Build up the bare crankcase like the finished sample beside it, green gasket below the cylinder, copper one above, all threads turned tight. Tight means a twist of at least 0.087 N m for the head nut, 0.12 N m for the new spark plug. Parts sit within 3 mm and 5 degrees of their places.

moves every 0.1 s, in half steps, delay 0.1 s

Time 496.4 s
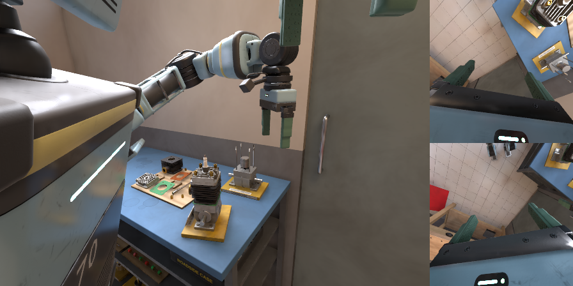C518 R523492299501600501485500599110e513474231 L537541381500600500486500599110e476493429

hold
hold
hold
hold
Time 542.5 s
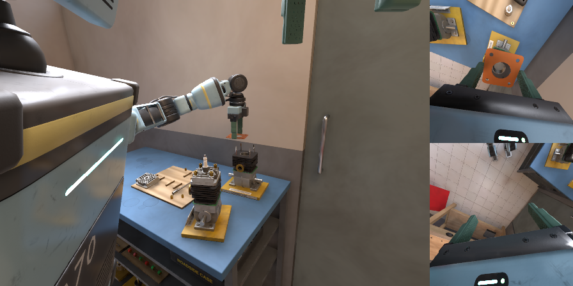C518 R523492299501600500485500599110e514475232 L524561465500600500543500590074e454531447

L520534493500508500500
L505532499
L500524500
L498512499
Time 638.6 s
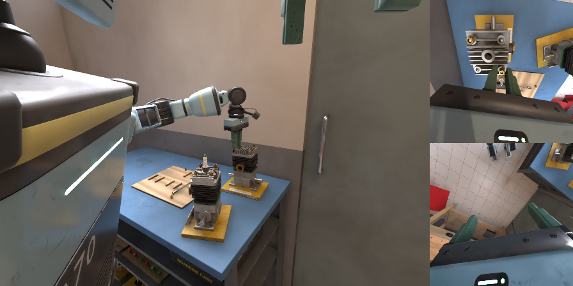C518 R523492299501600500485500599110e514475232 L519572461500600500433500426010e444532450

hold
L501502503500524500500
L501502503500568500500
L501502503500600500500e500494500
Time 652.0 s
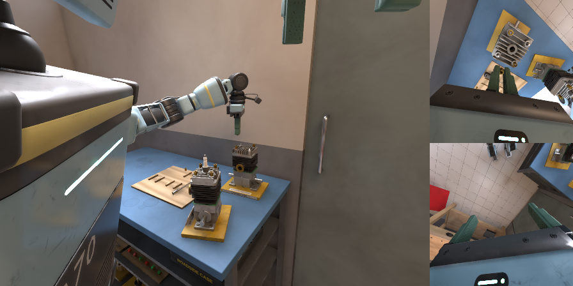C518 R523492299501600500485500599110e514475232 L524561472500600499482499402009e456531447

L502534504
L501522503
L499510502
hold
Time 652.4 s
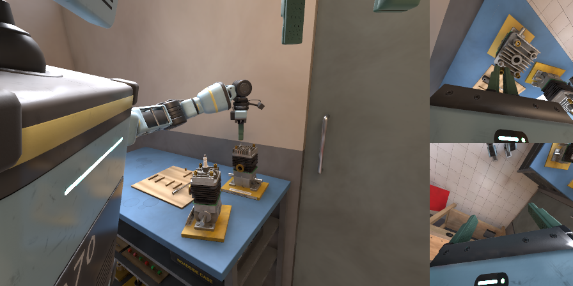C518 R523492299501600500485500599110e514475232 L525567472500600500485500401009e456533447

L500500500
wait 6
L500502500
L500506500
L500508500
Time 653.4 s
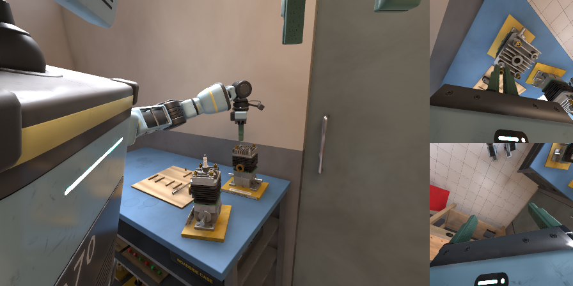C518 R523492299500600500485500599110e514475232 L525568472500600500484500401009e455533447

L500510500
L500510500
L500508500
L500508500
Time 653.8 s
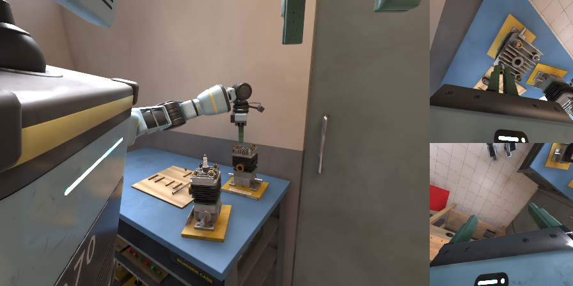C518 R523492299500600500485500599110e514475232 L525570472500600500484500401009e455534447

L500508500
L500508500
L500510500
L500508500
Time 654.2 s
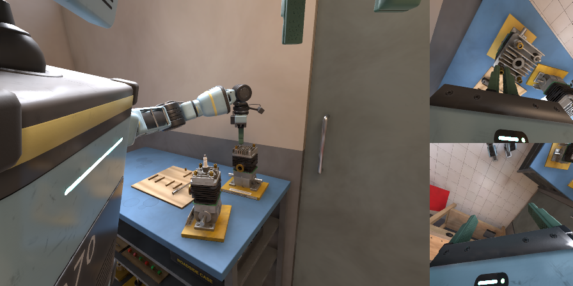C518 R523492299501600500485500599110e514475232 L525572472500600500484500401009e455534447

L500504500
hold
hold
L500504500500544500500
L500504500500590500500
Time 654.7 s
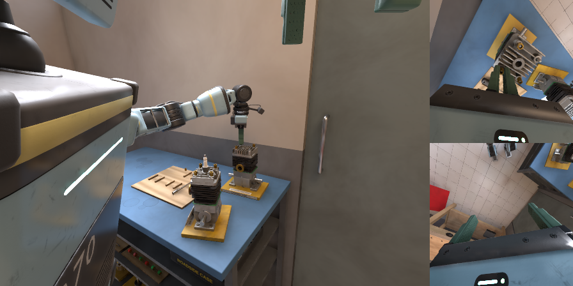C518 R523492299500600500485500599110e514475232 L525572472500600500472500404009e455534447

L500504500500608500500
L500504500500610500500e496492502
L500504500499610502500
L500504500499610502500
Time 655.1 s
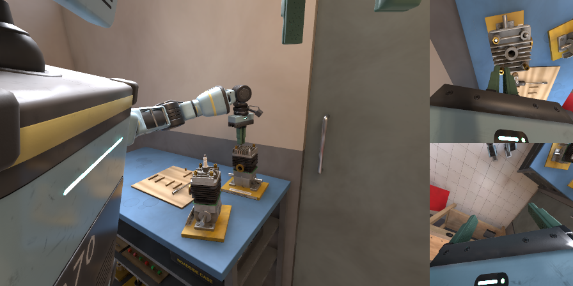C518 R523492299501600500485500599110e514474232 L525572472500600500411500454009e454533447

L500504500499610502500
L500504500499610502500
L500504500499610502500
L502504501499608502500
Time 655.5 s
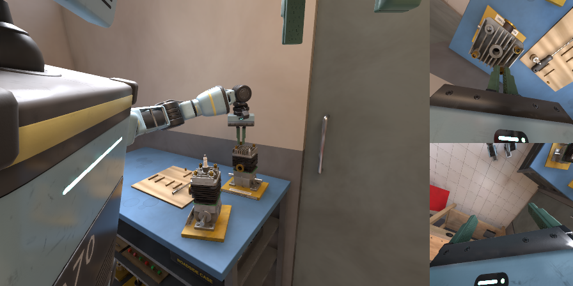C518 R523492299500600500485500599110e514475232 L525572472500600501406500534009e454533447

L502504501499608502500e500494500
L502504501499610502500
L502504501499610502500
L502504501499610502500
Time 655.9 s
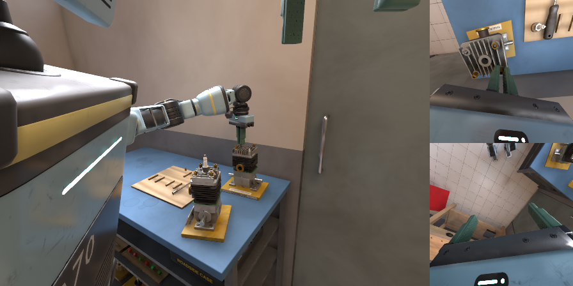C518 R523492299501600500485500599110e514474232 L525572472500600500460500592009e454532447

L502504501500610500500
L502504501500610500500
L502504501499608502500
L503504499499608502500e500494500
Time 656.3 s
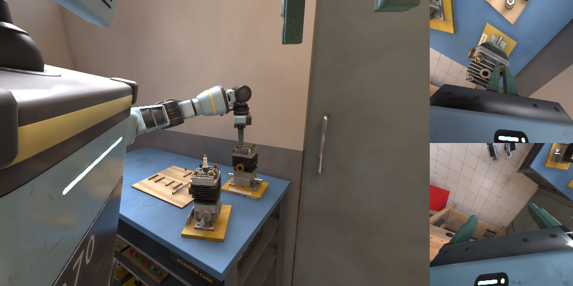C518 R523492299501600500485500599110e514474232 L525572472500600500540500592009e454532447

L503504499500610500500
L501504498498610499500
L501504498499610502500
L501504498499610502500
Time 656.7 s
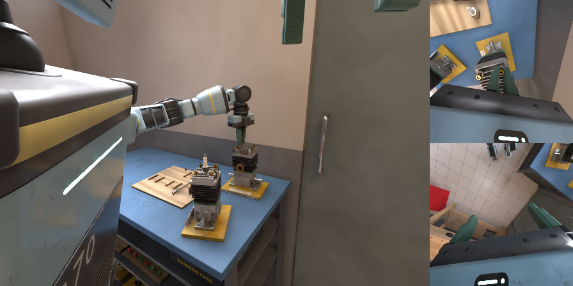C518 R523492299501600500485500599110e514475232 L525572472500600501594500534009e454532447

L501502498499610502500
L501502498497610501500
L501502498497610501500e497492501
L500502500499608502500
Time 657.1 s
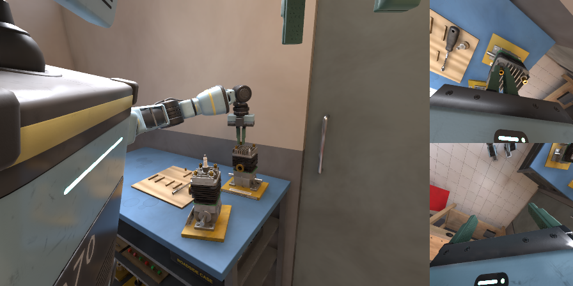C518 R523492299501600500485500599110e514475232 L525572472500600500589500454009e453531447

L500502500500608500500
L500502500500600500500
L500502500499564502500
hold
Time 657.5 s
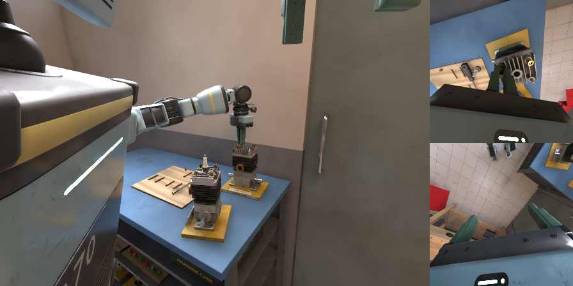C518 R523492299501600500485500599110e514475232 L525572472500600500540500408009e453531447

hold
L500502500500500500500
L500502500500500500510
L500502500500500500508
hold
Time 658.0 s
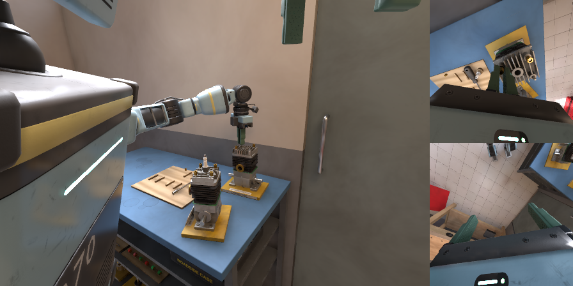C518 R523492299501600500485500599110e514475232 L525572472500600500539500408018e453531447

hold
L500500500500492500500
L500500500500456500500
L500500500500416500500
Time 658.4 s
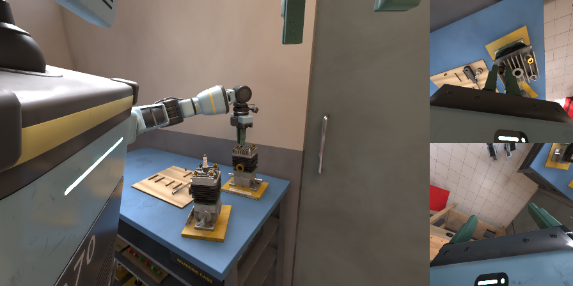C518 R523492299501600500485500599110e514475232 L525572472500600500545500411017e454531447

L500500500501396498500
L500500500501394498500
L500500500500394500500e500496500
L500500500500394500500
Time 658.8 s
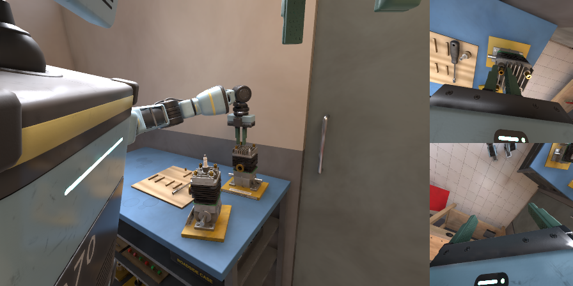C518 R523492299501600500485500599110e514475232 L525572472500600500590500457017e453532447

L500500500500392500500
L500502500500392500500
L500500500502394501500
L500500500502394501500
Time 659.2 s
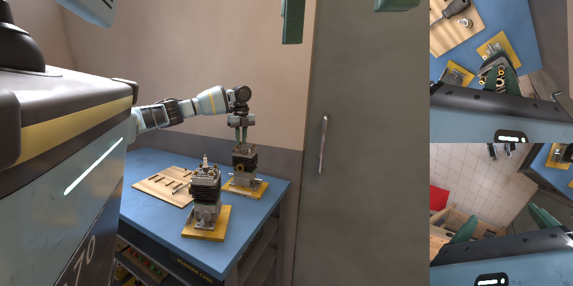C518 R523492299500600500485500599110e514475232 L525572472500600500589500545017e454532447

L500500500500394500500
L500500500501392498500e497496501
L500500500501392498500
L500500500500394500500
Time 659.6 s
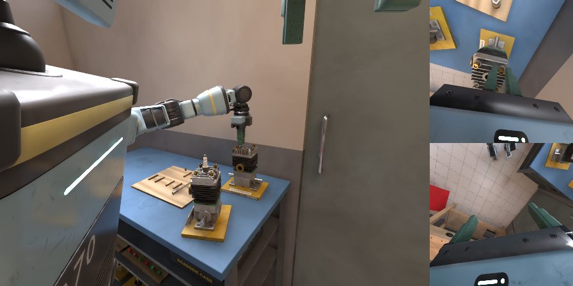C518 R523492299501600500485500599110e514474232 L526572472500600501529499596017e453532447

L500502500500394500500
L500500500500394500500
L500500500500394500500
L500500500501394498500
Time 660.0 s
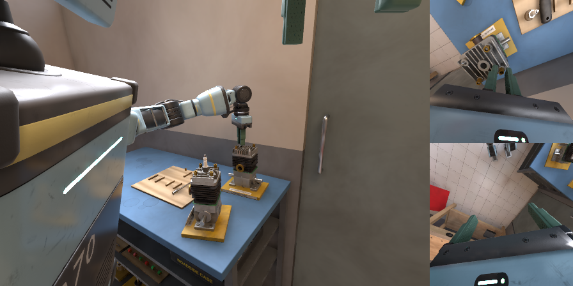C518 R523492299500600500485500599110e514474232 L525572472500600500452500588017e454533447

L500500500502392501500e500498500
L500500500500392500500
L500500500501394498500
L500500500501394498500
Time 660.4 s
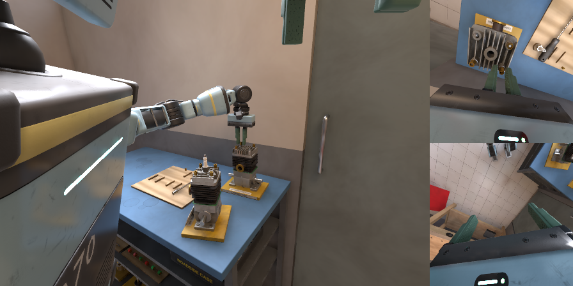C518 R523492299500600500485500599110e514475232 L526572472500600500403500526017e454533447

L500500500500392500500
L500500500500394500500
L500500500500394500500e500498500
L500500500500400500500
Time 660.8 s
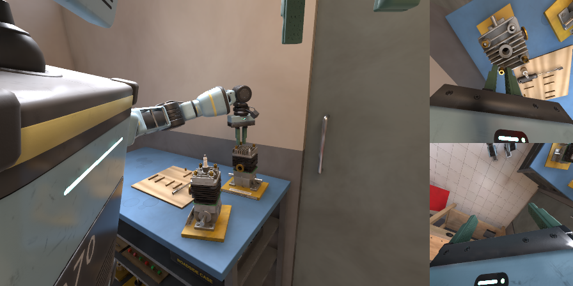C518 R523492299501600500485500599110e514475232 L525572472500600500414500448017e454534447

L500500500501438498500
L501502498500478500500
L500500500
L500500500500500500483
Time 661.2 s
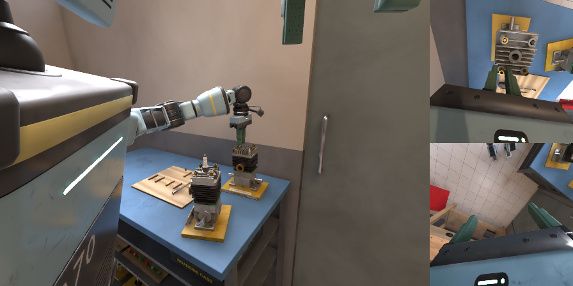C518 R523492299500600500485500599110e514474232 L525572472500600500440500420017e454534447

L500500500
L500498500
hold
L502498501500508500500
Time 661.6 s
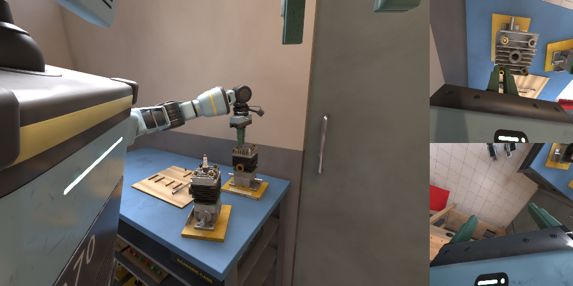C518 R523492299500600500485500599110e514474232 L525572472500600500440500420009e454534447

L502498501500546500500
L502498501500584500500
L502498501500602500500
L502498501500608500500
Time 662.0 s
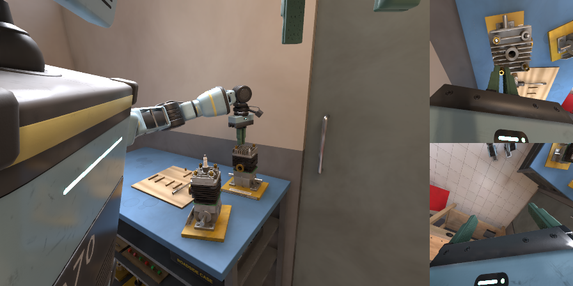C518 R523492299501600500485500599110e514474232 L525572472500600500413500451009e454534447

L502498501500608500500e497492501
L502498501500608500500
L502498501500608500500
L502498501499608502500
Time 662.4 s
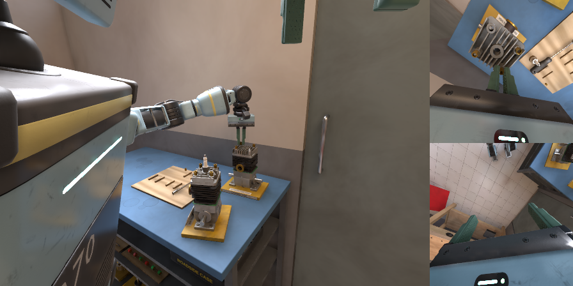C518 R523492299501600500485500599110e514474232 L525572472500600500404500529009e454533447

L502498501499606502500
L502498501500606500500
L502498501500608500500
L502498501500608500500e499492502
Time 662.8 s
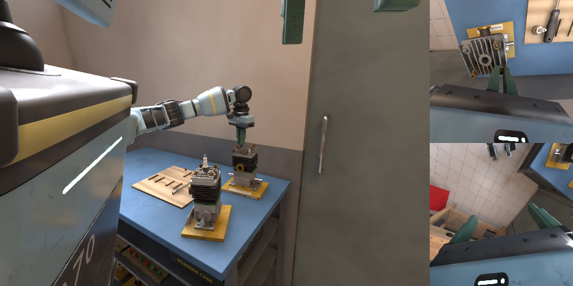C518 R523492299501600500485500599110e514474232 L525572472500600500454500589009e454533447

L502498501500608500500
L502498501500608500500
L503498499499608502500
L503498499499606502500
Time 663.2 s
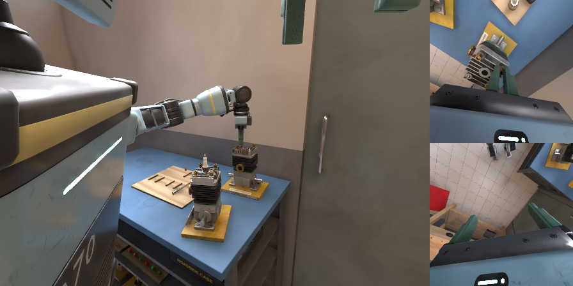C518 R523492299501600500485500599110e514474232 L525572472500600501532500595009e454532447

L503498499498606499500
L503498499498608499500
L503498499500608500500e499492502
L503498499500606500500
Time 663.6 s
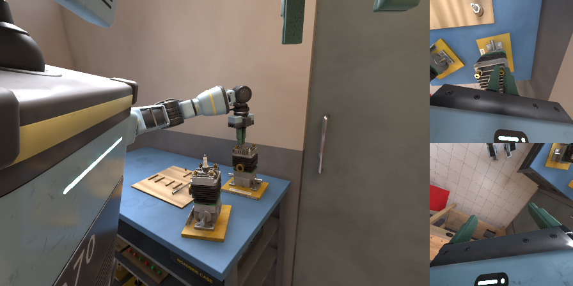C518 R523492299501600500485500599110e514474232 L525572472500600500586500551009e454532447

L503498499498606499500
L503498499497606501500
L501498498499606502500
L501498498500608500500
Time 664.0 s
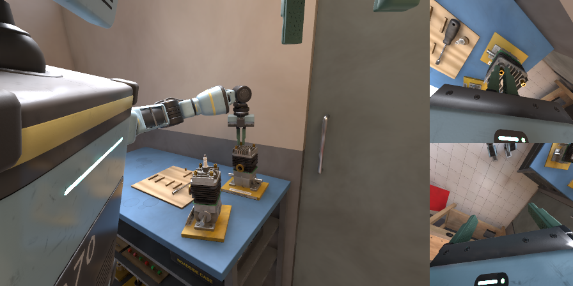C518 R523492299501600500485500599110e514475232 L525572472500600500594500465009e454531447

L500498500500608500500
L500498500500598500500e499490502
L502498501500562500500
hold
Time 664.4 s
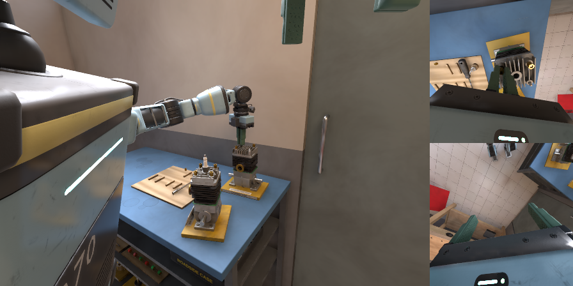C518 R523492299501600500485500599110e514474232 L525572472500600501546501411009e453530448

hold
hold
L500498500500500500510
L500498500500500500508
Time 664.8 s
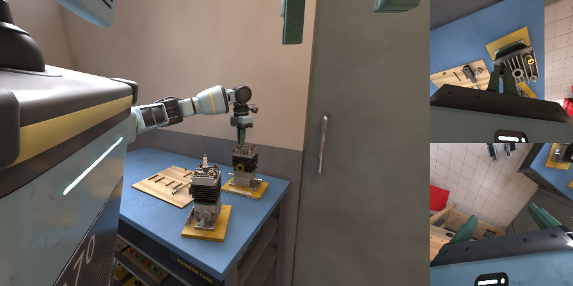C518 R523492299500600500485500599110e514475232 L525572472500600501542501409010e453530448

L500498500
hold
L500500500500476500500
L500500500500432500500
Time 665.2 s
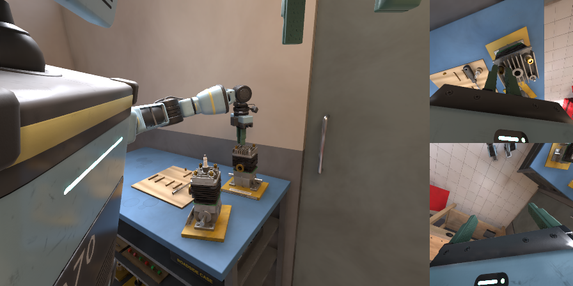C518 R523492299500600500485500599110e514474232 L526572472500600501542501409017e453530448

L500500500500402500500
L500500500500394500500
L500500500500394500500
L500500500501394498500
